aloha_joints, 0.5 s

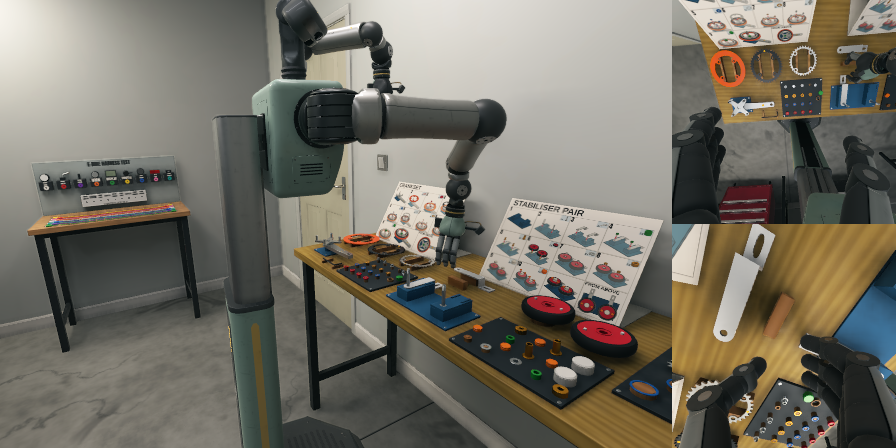R joints 90 14 -115 83 -65 8 -61, 525 -59 84, -8 4 -100, -76 -65 4, 37, tips 0 -28 144, 23 26 147, 0 27 147, -23 26 147. L joints -19 146 51 110 -82 54 -120, 431 225 529, 0 0 -100, 0 -100 0, 126, tips 0 76 145, 23 -74 147, 0 -74 147, -23 -74 147. Torso joints 871. Base. Camera -208 -980 495, 34 91 -24, 93 -36 -3
[-0.336, 2.553, 0.893, 1.924, -1.429, 0.936, -2.094, 1.00, 0.000, 0.076, 0.145, 0.023, -0.074, 0.147, 0.000, -0.074, 0.147, -0.023, -0.074, 0.147, 1.563, 0.248, -2.002, 1.448, -1.131, 0.133, -1.060, 0.30, 0.000, -0.028, 0.144, 0.023, 0.026, 0.147, 0.000, 0.027, 0.147, -0.023, 0.026, 0.147, 0.871, 0.000, 0.000, 0.000]

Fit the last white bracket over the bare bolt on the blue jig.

[-0.336, 2.552, 0.894, 1.924, -1.429, 0.937, -2.094, 1.00, 0.000, 0.076, 0.145, 0.023, -0.074, 0.147, 0.000, -0.074, 0.147, -0.023, -0.074, 0.147, 1.498, 0.155, -1.965, 1.170, -1.149, 0.151, -0.857, 0.30, 0.000, -0.028, 0.144, 0.023, 0.027, 0.147, 0.000, 0.026, 0.147, -0.023, 0.026, 0.147, 0.871, 0.000, 0.000, 0.000]
